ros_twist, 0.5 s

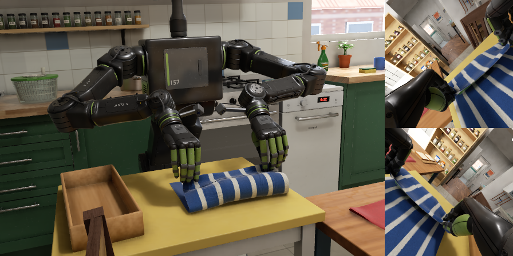R 553 -136 63, 26 0 -97, 95 17 25, 0, tips 15 40 125, 22 52 126, 3 47 125, -12 47 122, -27 48 109. L 557 70 61, 27 0 -96, -95 17 -26, 0, tips 16 -38 123, 22 -49 125, 4 -47 125, -12 -47 122, -28 -50 109. Base. Camera 1360 -377 395, -93 29 -24, 31 95 -5

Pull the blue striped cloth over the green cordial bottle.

right_twist: {linear: {x: -0.004, y: -0.001, z: -0.003}, angular: {x: 0.00, y: 0.00, z: 0.00}}
right_gripper: {position: 0.000}
right_thumb: {thumb_x: 0.000, thumb_y: 0.000, thumb_z: 0.000}
right_index: {index_x: 0.000, index_y: 0.000, index_z: 0.000}
right_middle: {middle_x: 0.000, middle_y: 0.000, middle_z: 0.000}
right_ring: {ring_x: 0.000, ring_y: 0.000, ring_z: 0.000}
right_little: {little_x: 0.000, little_y: 0.000, little_z: 0.000}
left_twist: {linear: {x: -0.004, y: -0.001, z: -0.003}, angular: {x: 0.00, y: 0.00, z: 0.00}}
left_gripper: {position: 0.000}
left_thumb: {thumb_x: 0.000, thumb_y: 0.000, thumb_z: 0.000}
left_index: {index_x: 0.000, index_y: 0.000, index_z: 0.000}
left_middle: {middle_x: 0.000, middle_y: 0.000, middle_z: 0.000}
left_ring: {ring_x: 0.000, ring_y: 0.000, ring_z: 0.000}
left_little: {little_x: 0.000, little_y: 0.000, little_z: 0.000}
cmd_vel: {linear: {x: 0.000, y: 0.000}, angular: {z: 0.000}}
